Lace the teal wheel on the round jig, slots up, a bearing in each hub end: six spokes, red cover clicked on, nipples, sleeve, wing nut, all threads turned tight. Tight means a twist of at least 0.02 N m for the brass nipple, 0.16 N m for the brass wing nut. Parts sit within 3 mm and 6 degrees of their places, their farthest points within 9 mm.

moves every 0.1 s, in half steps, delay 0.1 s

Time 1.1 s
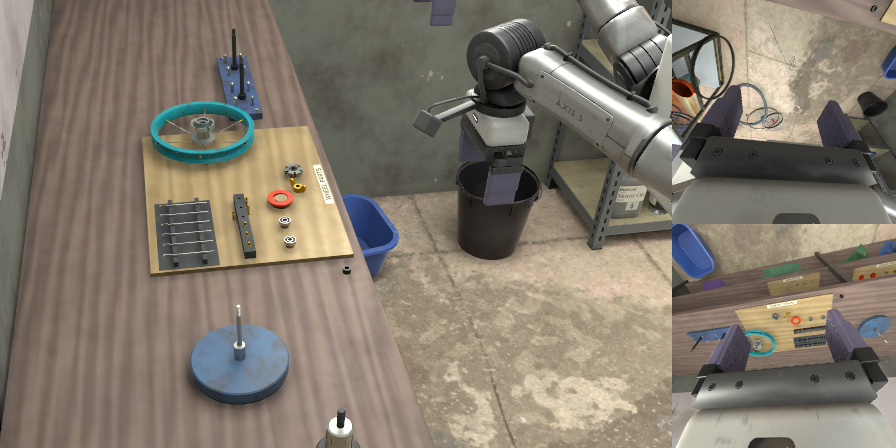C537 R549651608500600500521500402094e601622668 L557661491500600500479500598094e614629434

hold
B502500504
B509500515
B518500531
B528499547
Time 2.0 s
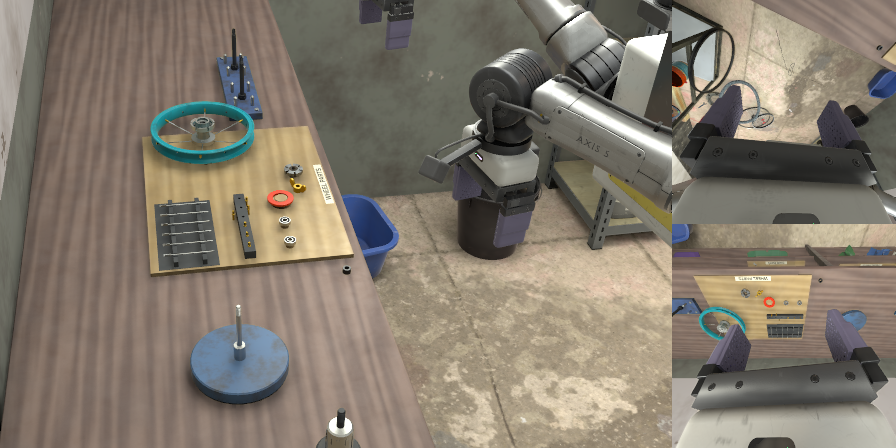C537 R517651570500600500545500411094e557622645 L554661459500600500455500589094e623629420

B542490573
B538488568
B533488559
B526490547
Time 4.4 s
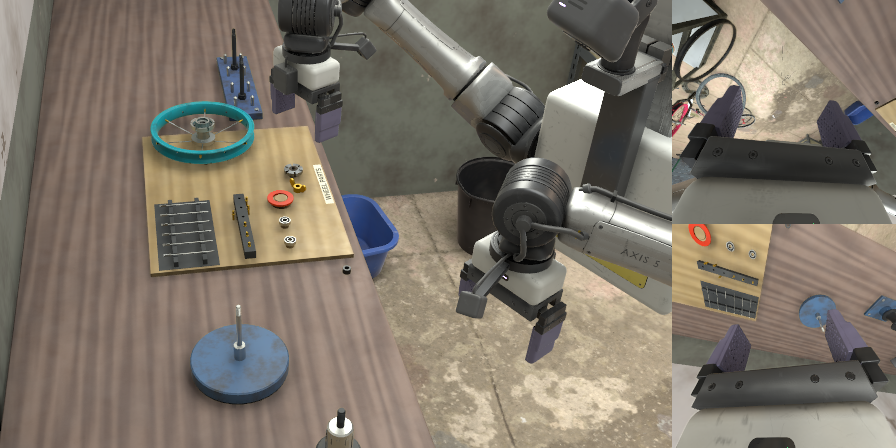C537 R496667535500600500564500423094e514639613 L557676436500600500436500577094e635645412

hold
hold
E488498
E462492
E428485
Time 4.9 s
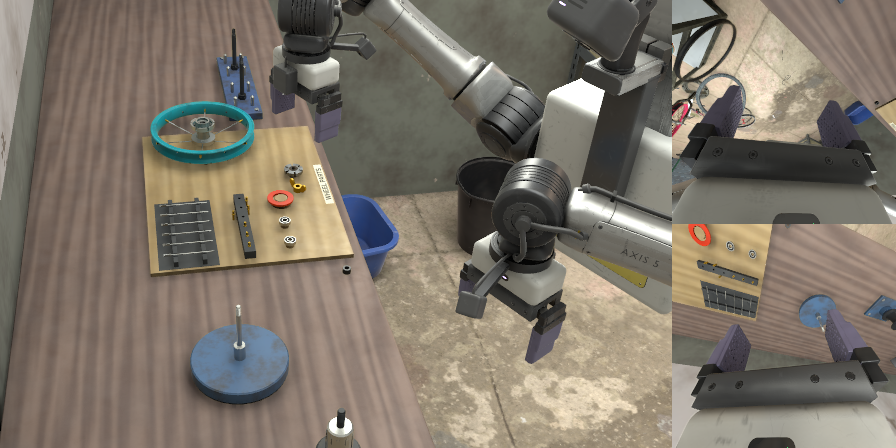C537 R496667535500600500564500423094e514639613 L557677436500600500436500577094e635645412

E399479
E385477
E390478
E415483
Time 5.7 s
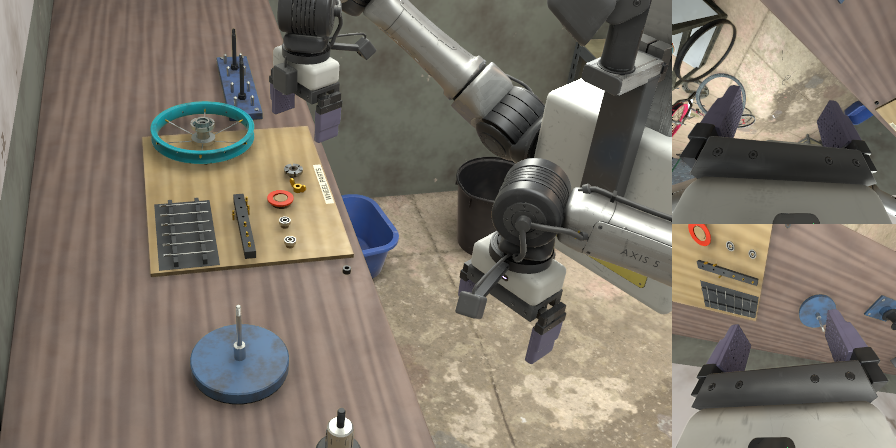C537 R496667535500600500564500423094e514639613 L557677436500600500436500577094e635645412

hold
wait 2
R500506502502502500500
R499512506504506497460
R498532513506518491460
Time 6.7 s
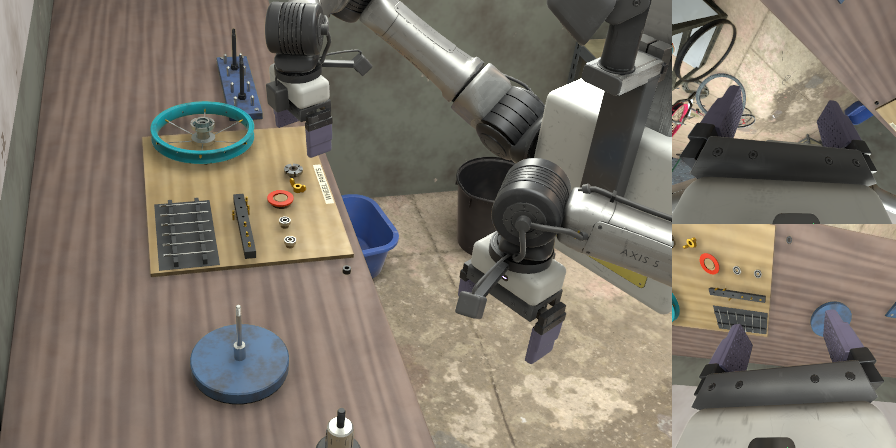C537 R495683541517598507538499408076e510648616 L557677436500600500436500577094e635645412

R495610540511560463462e479584539
R495612540505562462500e483602548
R495610538501562461500e494602552
R495604536497560462500e507594556
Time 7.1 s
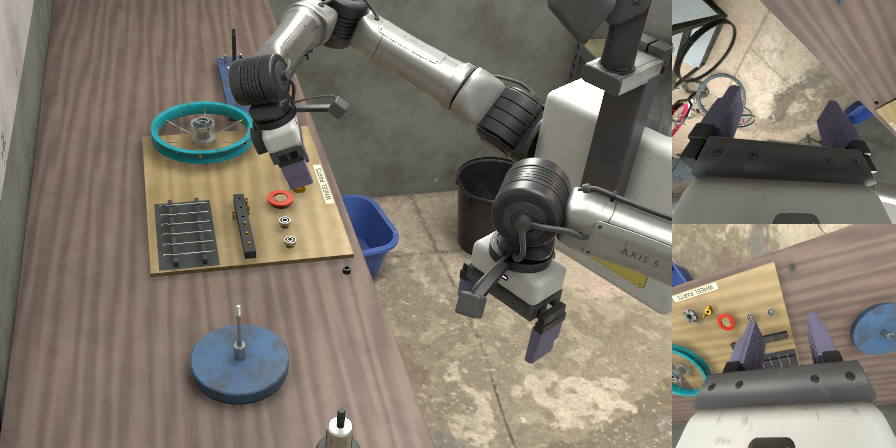C537 R494703548542591500501499400045e507666625 L557677436500600500436500577094e635645412

R496596531495554466500e514582552
R495582525493546473500e520568549
R494570522491540477500
R495550515493530483500
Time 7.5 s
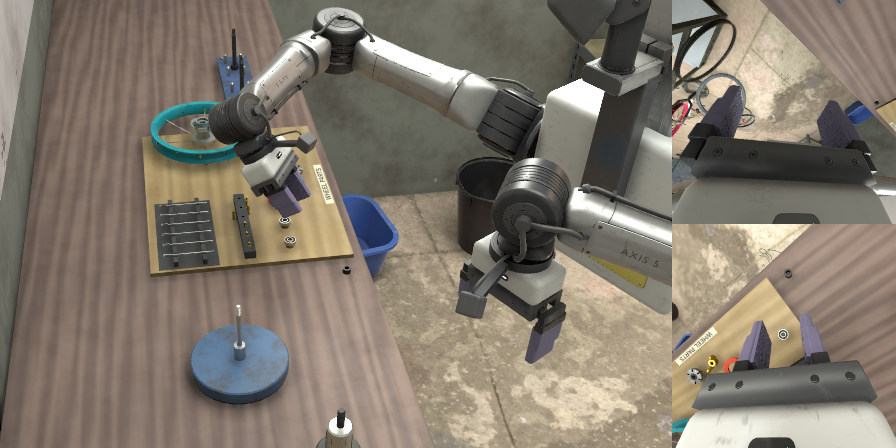C537 R493724555558577475461500408038e510681635 L557677436500600500436500577094e635645412

R496536511496520489500
R497520505497510494500
R498510502498504498500
hold
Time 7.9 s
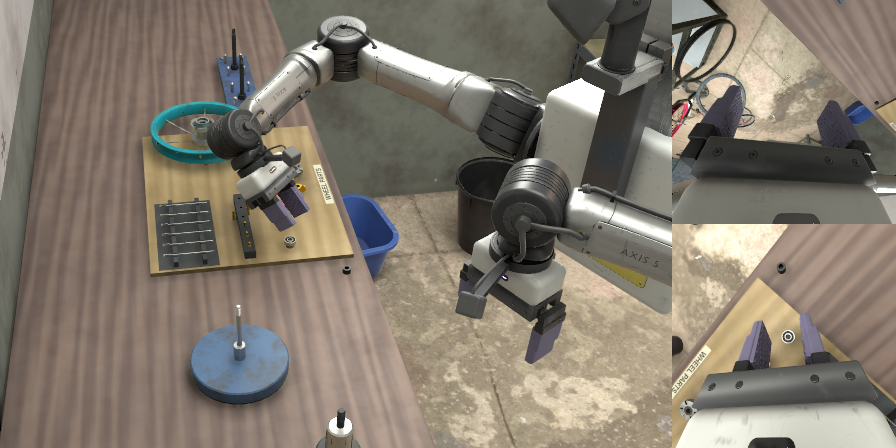C537 R492729556560573467452500412038e512684637 L557677436500600500436500577094e635645412

R500500500500500500500
hold
hold
R500500500
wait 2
R500506500
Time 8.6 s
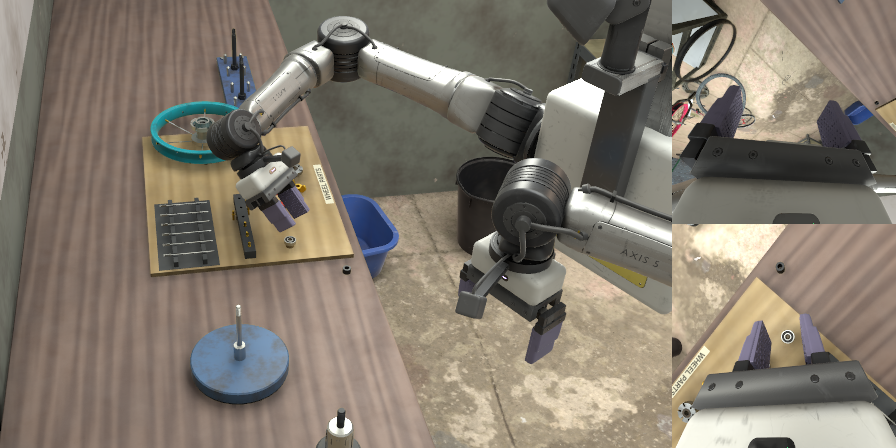C537 R492729557560573467452500412038e512684637 L557677436500600500436500577094e635645412

R502516500
R502530500
R504542499
R502544500
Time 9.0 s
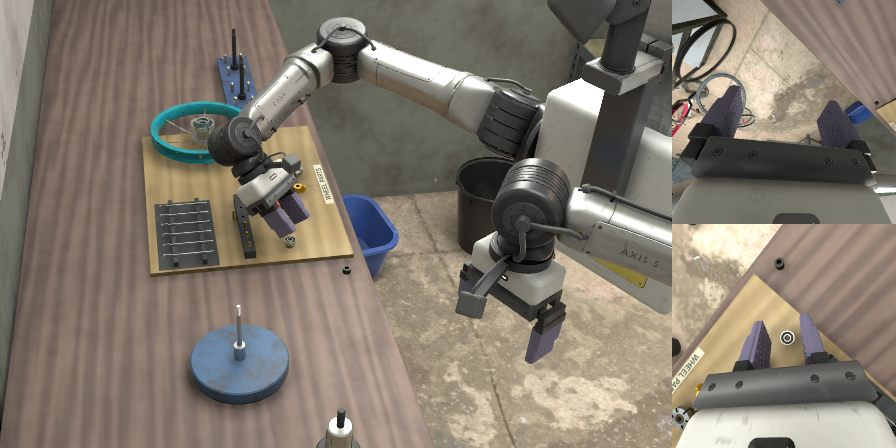C537 R493735556560573467452500412038e511685637 L557677436500600500436500577094e635645412

R502538502
R500524500500502500500
R500512500
R500504500
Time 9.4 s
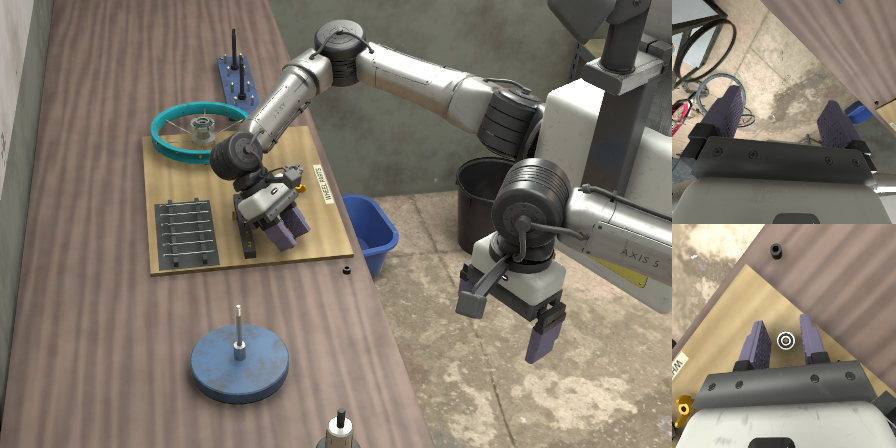C537 R493740556560573467451500413038e511686636 L557677436500600500436500577094e635645412

hold
R500500500500500500462
hold
hold
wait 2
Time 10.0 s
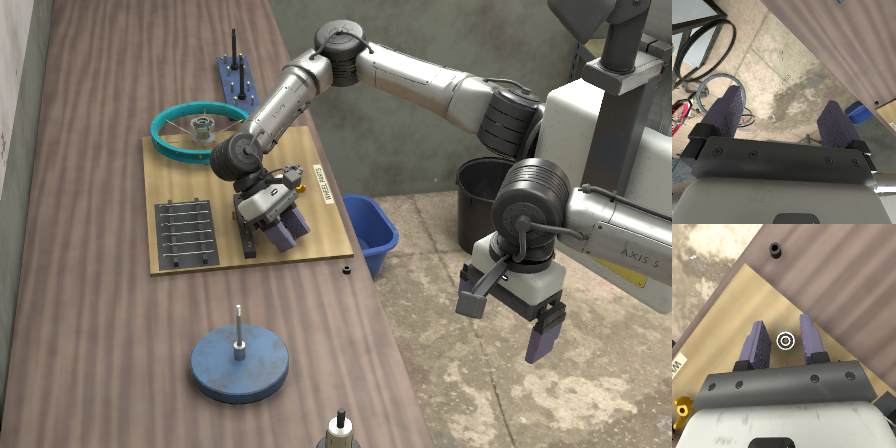C537 R493740556560573467451500413025e511686636 L557677436500600500436500577094e635645412

hold
hold
hold
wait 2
R500496500
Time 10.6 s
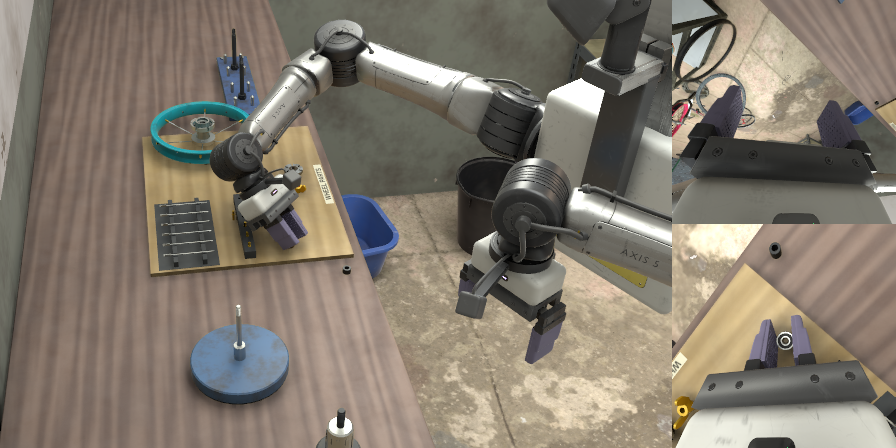C537 R493740556560573467451500413020e511686636 L557677436500600500436500577094e635645412

R500488498
R497476493
R494464479
R484458448
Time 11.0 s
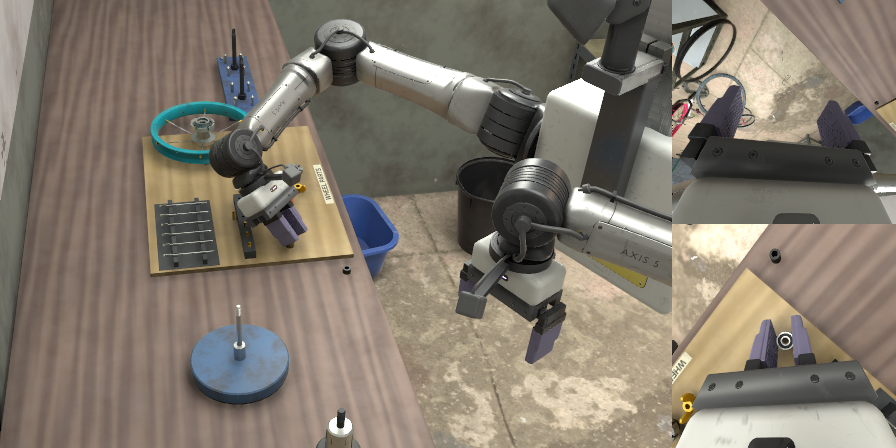C537 R492735554560573467451500413020e510685636 L558677436500600500436500577094e635645412

R473454416
R467454392
R466454386
R466454386
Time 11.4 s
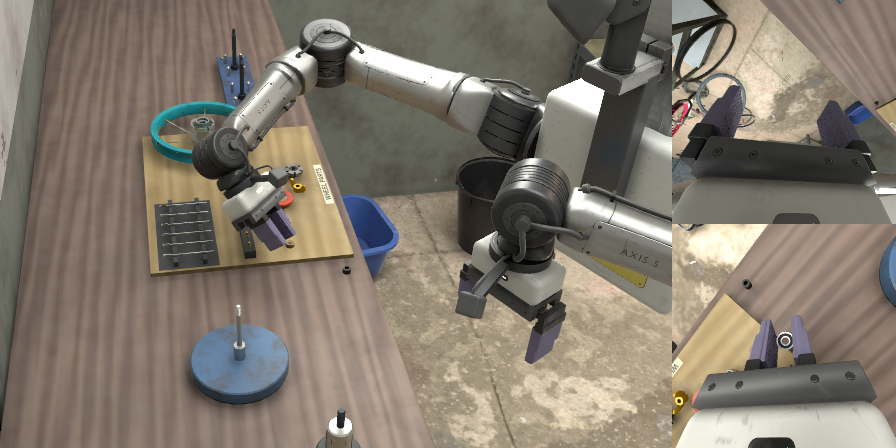C537 R486726535560573467452500412020e501678618 L557677436500600500436500577094e634645412

R466454386
R466454386
R465454384e479472382
R465454385e486474376
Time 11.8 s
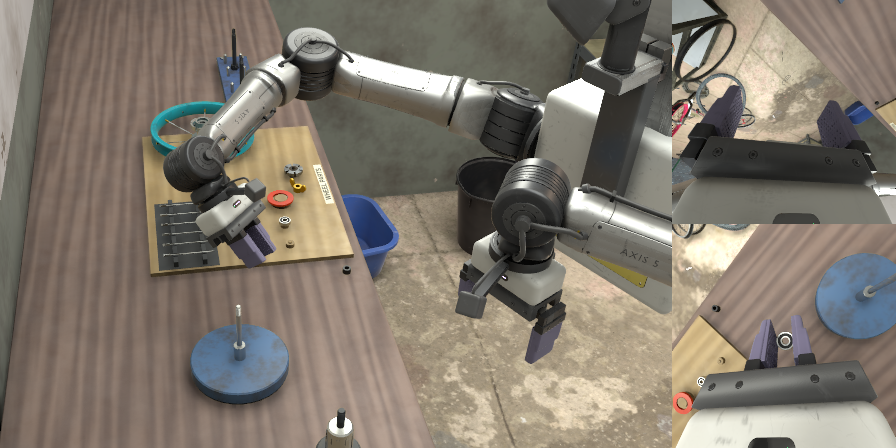C537 R479717511560573467452500412020e495673595 L557677436500600500436500577094e634645412

R466454388e494480375
R468460396
R472470410
R482486438
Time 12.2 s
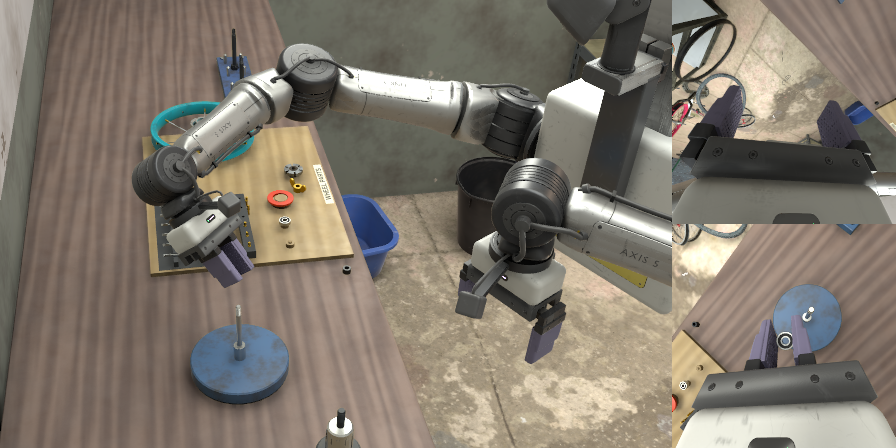C537 R473709490560573467452500412020e495671570 L557677436500600500436500577094e634645412

R489498465
R493506487
R497508496
hold
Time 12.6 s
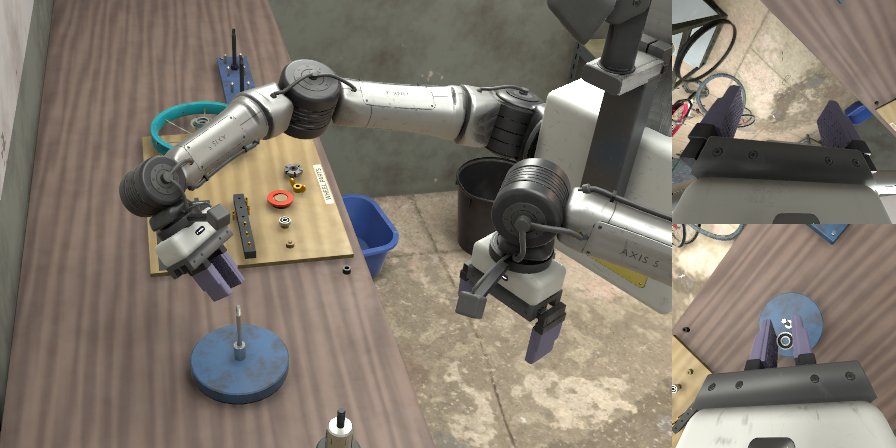C537 R471709485560573467451500413020e495672563 L557677436500600500436500577094e634645412

hold
hold
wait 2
R506502497
R513506493
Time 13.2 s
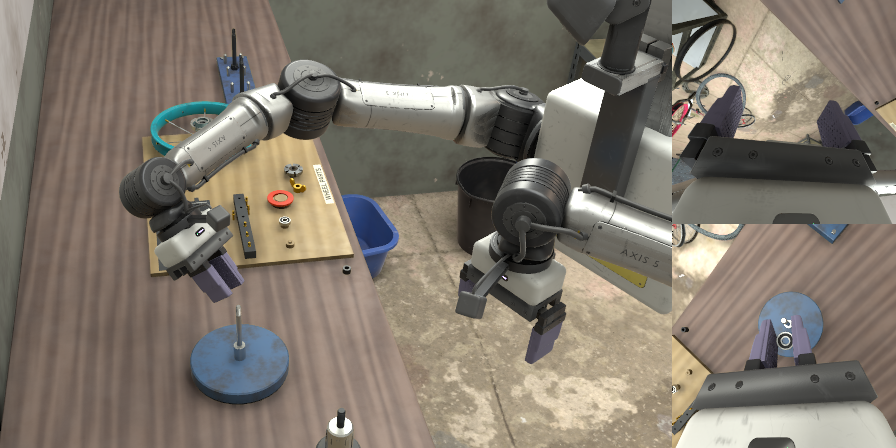C537 R472709485560573467451500413020e495672564 L557677436500600500436500577094e635645412

R522508490
R528510488
R522508490
R513506493
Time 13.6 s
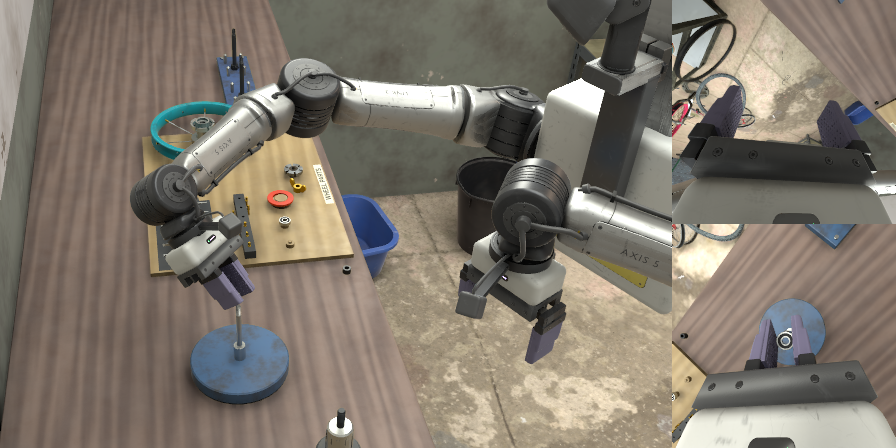C537 R477711482560573467451500413020e495672565 L557677436500600500436500577094e635645412

R506506497
R502508500
R500510500
R500508500
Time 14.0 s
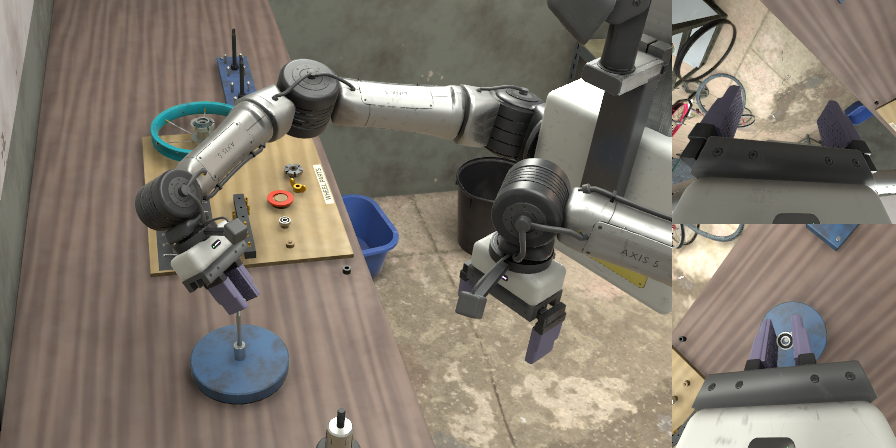C537 R477713482560573467451500413020e495673565 L557677436500600500436500577094e635645412

R500506500
hold
hold
hold
R500504498506500497500
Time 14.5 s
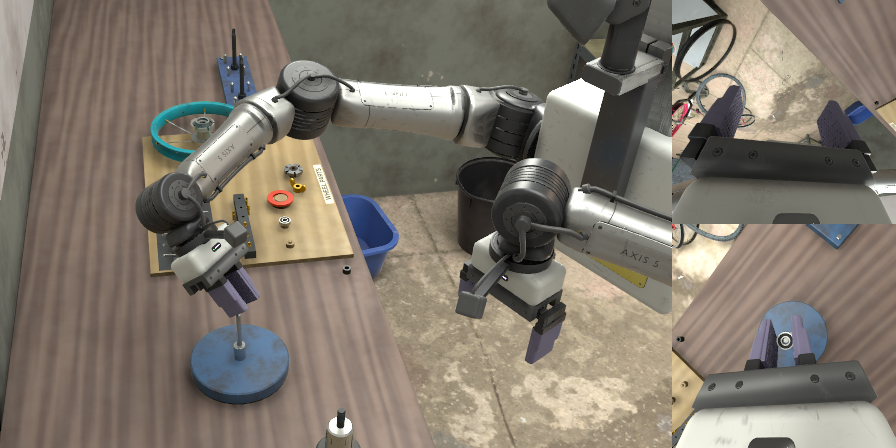C537 R477713482560573467451500413020e495673565 L557677436500600500436500577094e635645412

R499508496511500494500
R499512496515500493500
R497514496513500493500
R497516496507500497500
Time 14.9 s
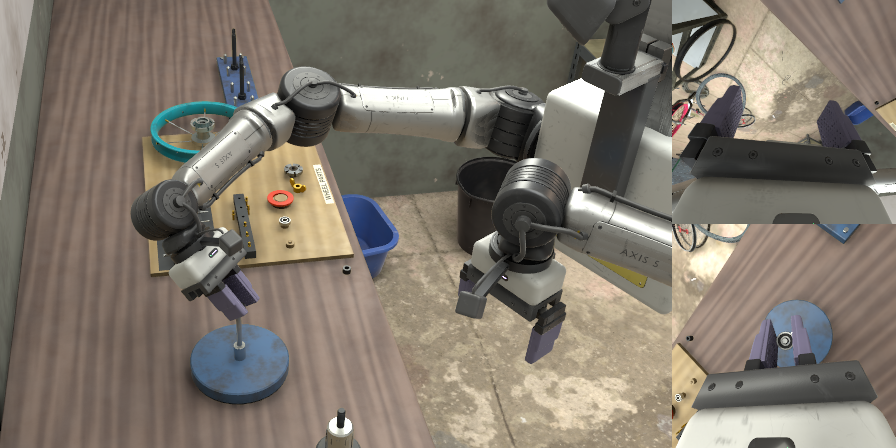C537 R477715482563573474452510413020e496675560 L557677436500600500436500577094e634645412

R497516496500500500500
R500512498489500506500e498496523
R500508502480500512500
R500504502483500509500
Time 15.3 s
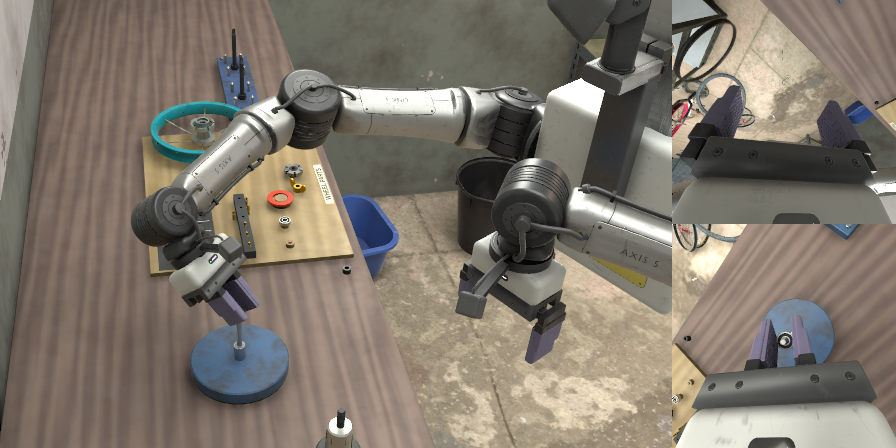C537 R477718482560573468452501412020e495675563 L557677436500600500436500577094e635645412

hold
hold
hold
R500506500
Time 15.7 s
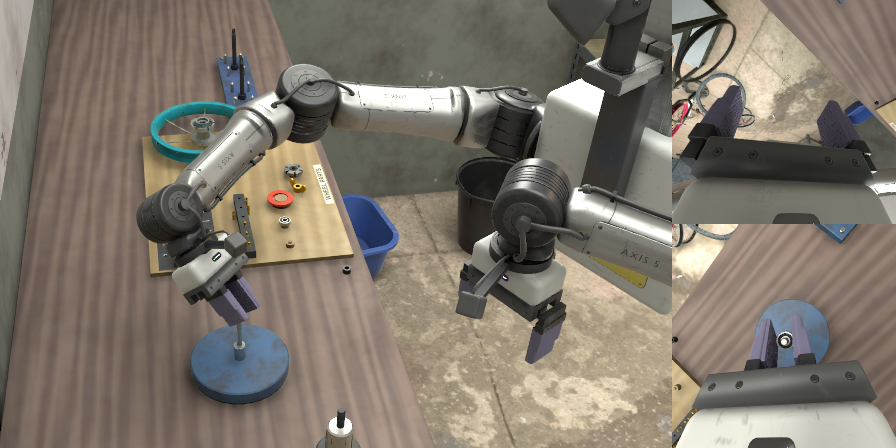C537 R477718482560573467452500412020e495675565 L557677436500600500436500577094e635645412

R500516500
R500536500
R500554500
R500560500
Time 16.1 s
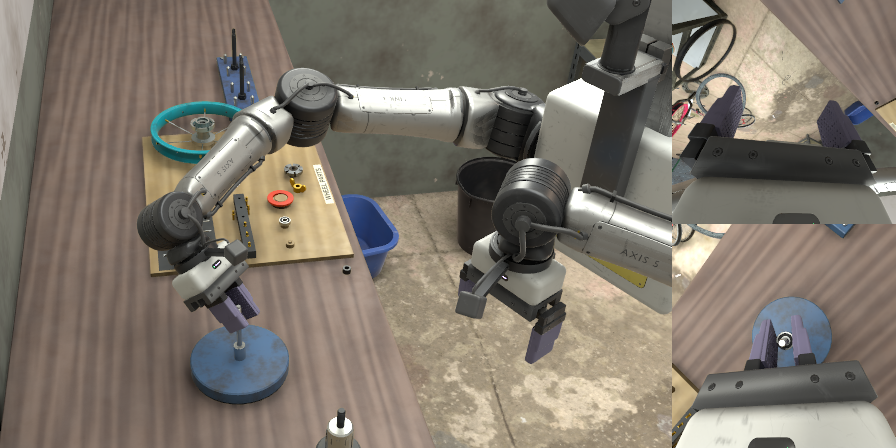C537 R477726482560573467452500412020e494678564 L557677436500600500436500577094e635645412

R500552500
R500534500
R500516500
R498504500
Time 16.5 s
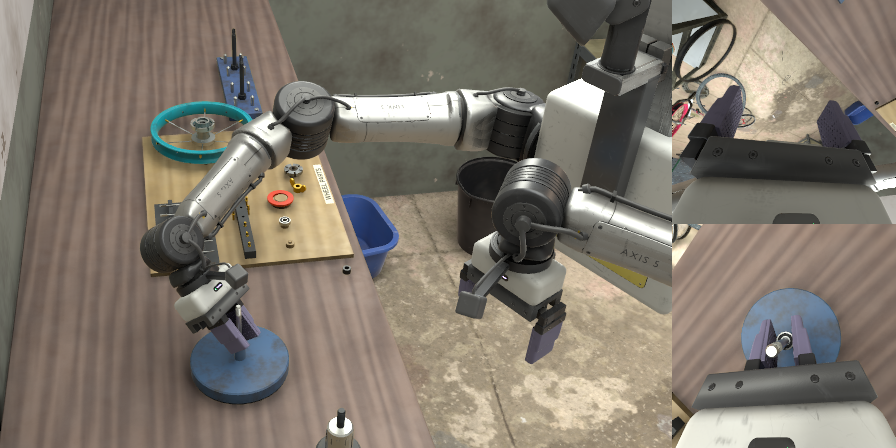C537 R477732482560573467452500412020e494682564 L557677436500600500436500577094e635645412

hold
R500500500
hold
R500500500500500500512
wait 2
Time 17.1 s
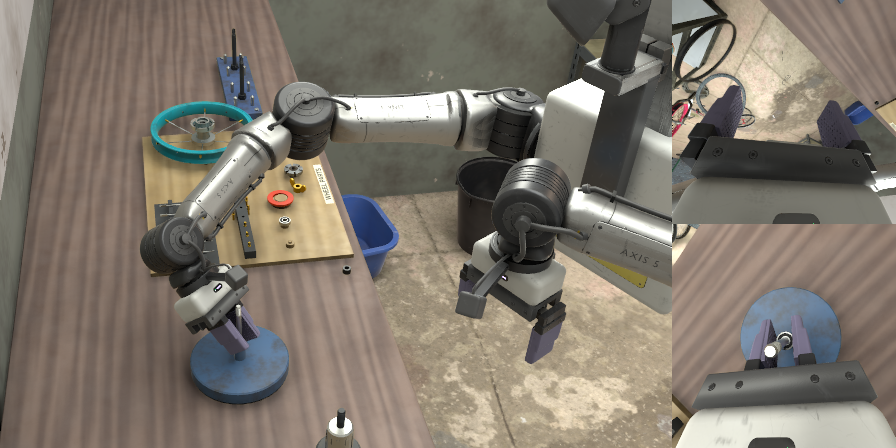C537 R477732482560573467452500412020e494682564 L557677436500600500436500577094e635645412

hold
hold
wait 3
R496498503
R491496506
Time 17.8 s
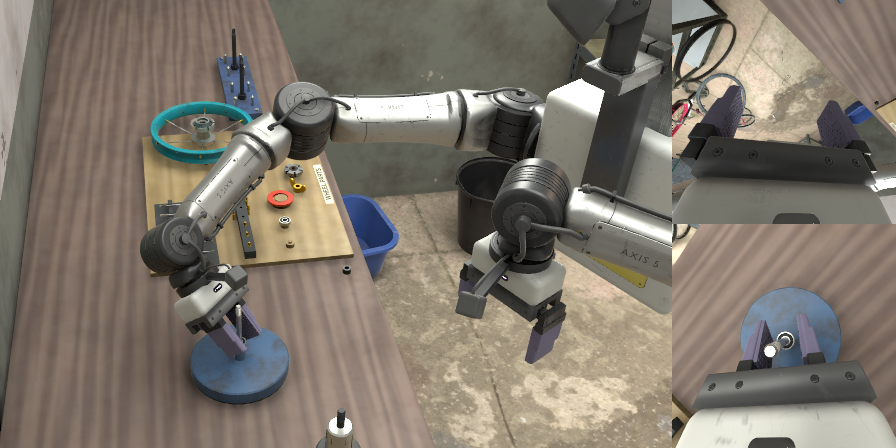C537 R477732482560573467452500412032e494682564 L557677436500600500436500577094e635645412

R474488515
R459480522
R443472533
R437470545500502502536e502488498
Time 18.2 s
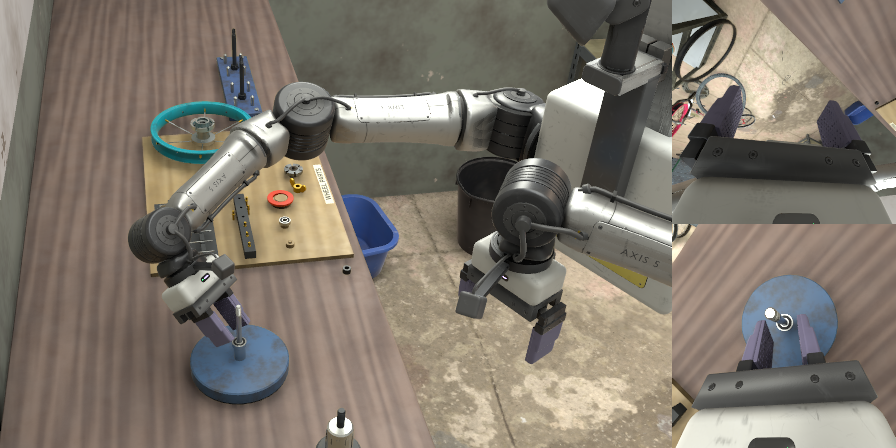C537 R469728487560573467452500412032e494682563 L557677436500600500436500577094e635645412

R446476568503506506500
R459484592506510509500
R471494614509514513500 L500502502
R477496625511516514500
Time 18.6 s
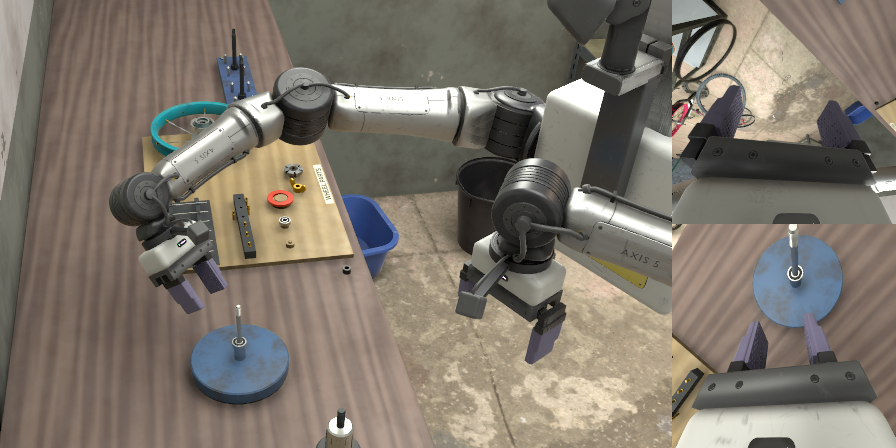C537 R460725504553578466446500416056e493678577 L557677436500600500436500577094e635645412

R480496628511516514500
R482498626511516514500e516478615
R482498626511516514500e523482610
R480498628511516514500e526490603
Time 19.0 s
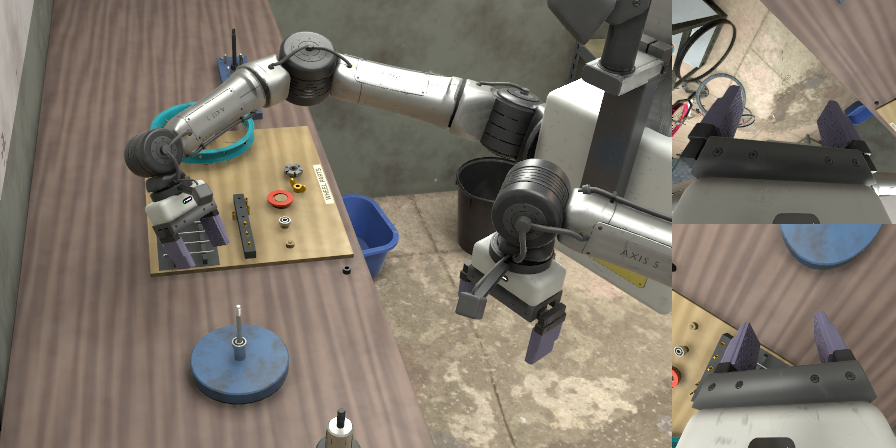C537 R455724534539586467435500424068e496674601 L557677436500600500436500577094e635645412

R480498628513516514500
R482498626512516512500
R482498626512516512500
R480496628512518512500
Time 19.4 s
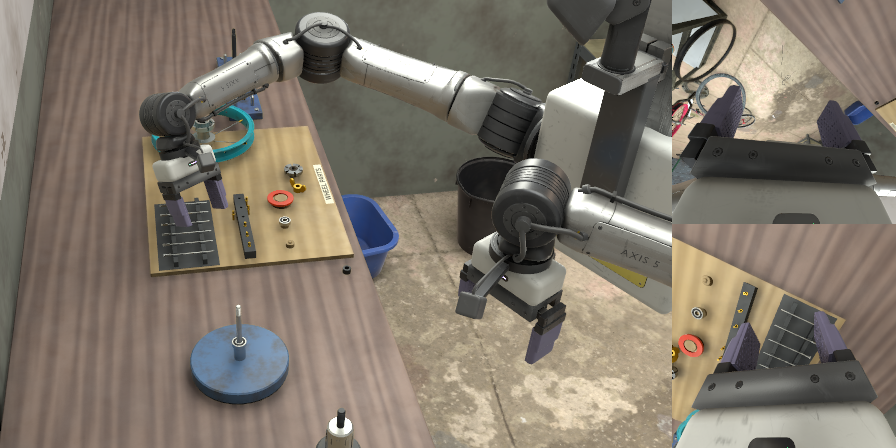C537 R452724557529591470428500431068e503675621 L557677436500600500436500577094e635645412

R480496630514518511500
R482498628514516511500
R482498626514516511500
R482496628516516511500
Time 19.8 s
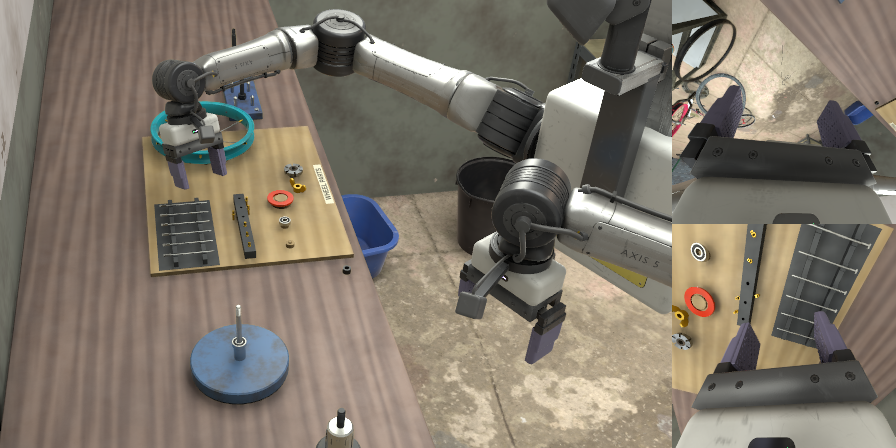C537 R448723587516596477419500442068e511680636 L557677436500600500436500577094e635645412

R482496630516516509500
R482496628516516509500
R480496628516516509500
R482496628516516509500
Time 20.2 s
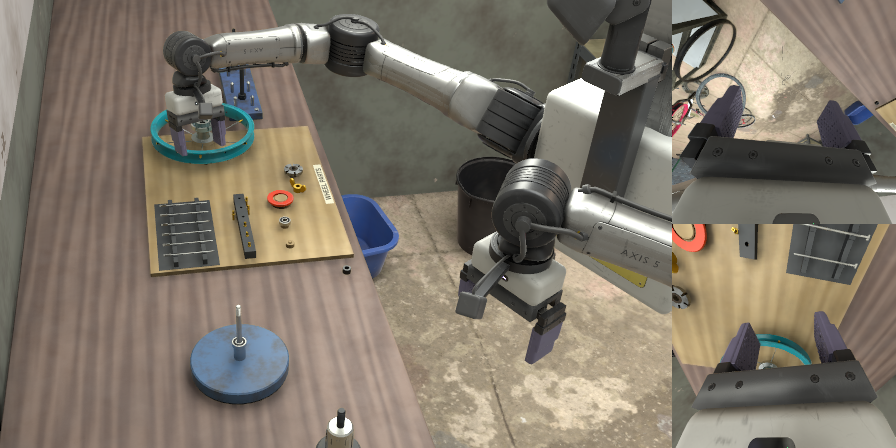C537 R444722614507599486413500452068e517685644 L557677436500600500436500577094e635645412

R483496623516516509500
R484496615516516507500
R485496601513512506500
R486496584513510506500
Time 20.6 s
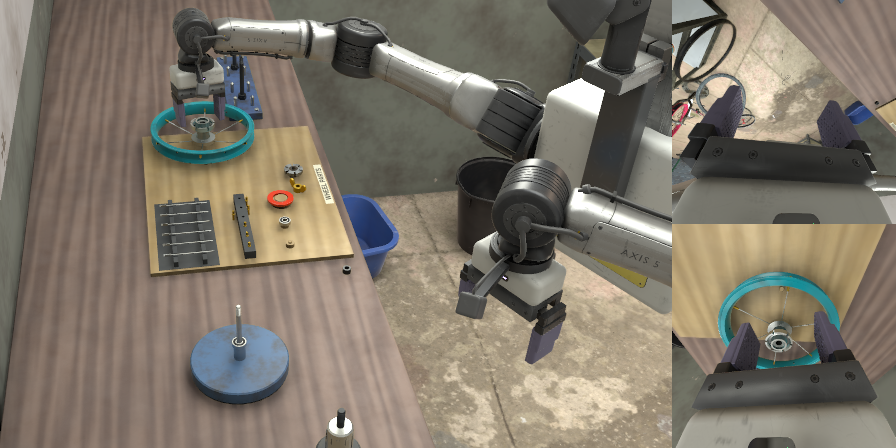C537 R441722634502600495408500460068e520687647 L557677436500600500436500577094e635645412

R489498561511508504500
R492498542507506503500
R494498524
R498498511
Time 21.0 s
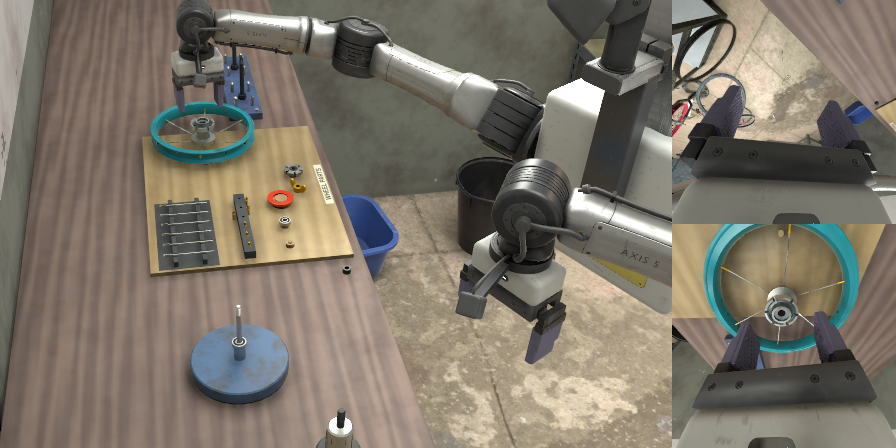C537 R440721645500600499407500464068e520687647 L557677436500600500436500577094e635645412

R498500502
hold
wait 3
R500504500
R502512500
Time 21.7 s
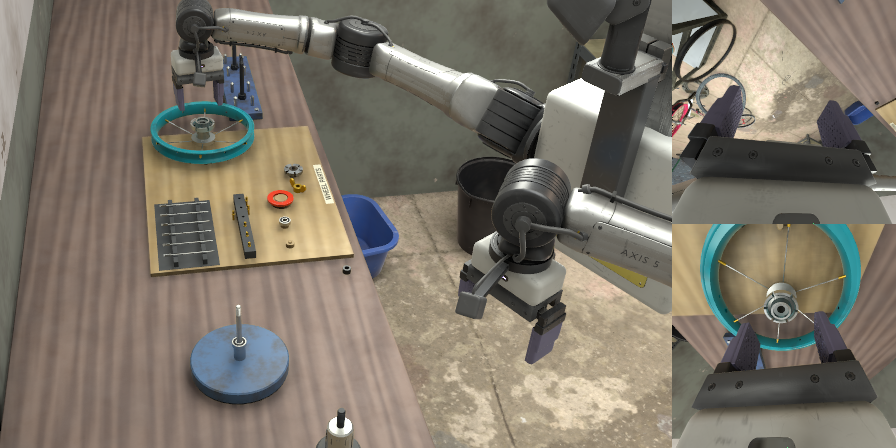C537 R439721645500600500407500464068e520687647 L557677436500600500436500577094e635645412

R502524500
R502536502502502500500
R502544502
R504544501
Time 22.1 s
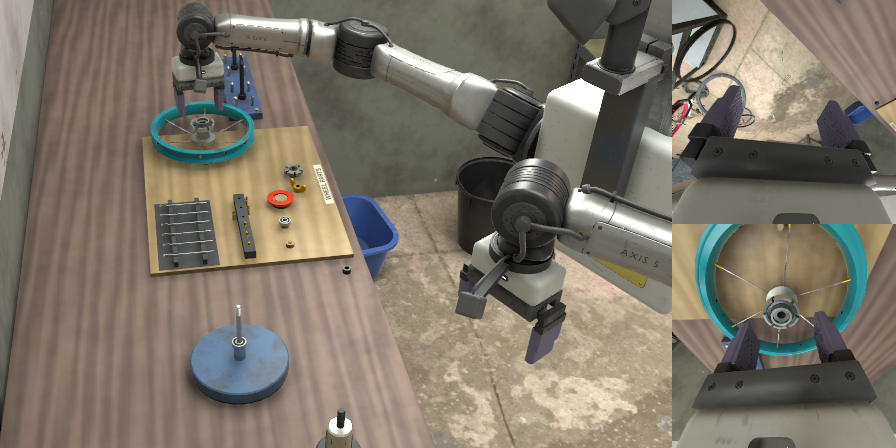C537 R440727645500600501406500465068e521689648 L557677436500600500436500577094e635645412

R502538502
R502530502
R500518500
R500508498
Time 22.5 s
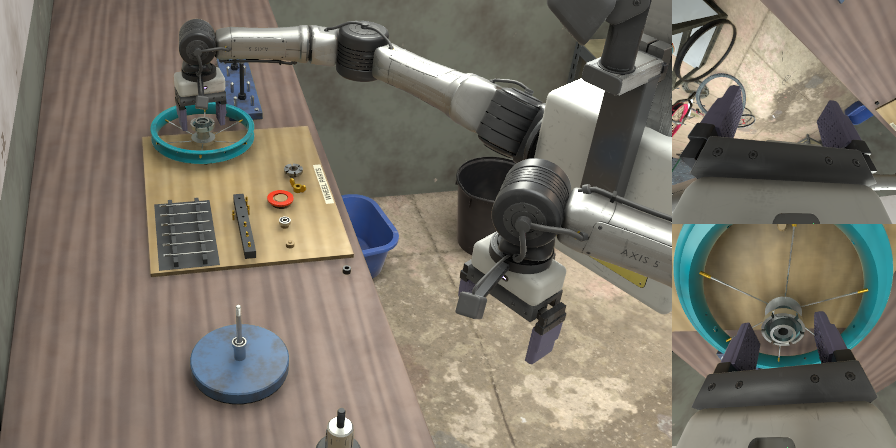C537 R440734645500600501406500465068e522690649 L557677436500600500436500577094e635645412

R500502498
hold
R500500500500500502460
R500500500500500502460
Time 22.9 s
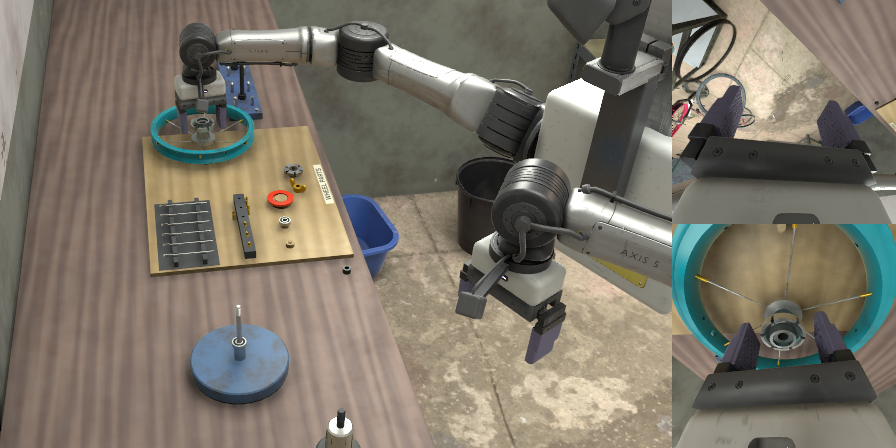C537 R440735645500600501406500465068e522690649 L557677436500600500436500577094e635645412

R500500500500500500460
R500500500500500500460
R500500500500500500460
R500500500500500500460
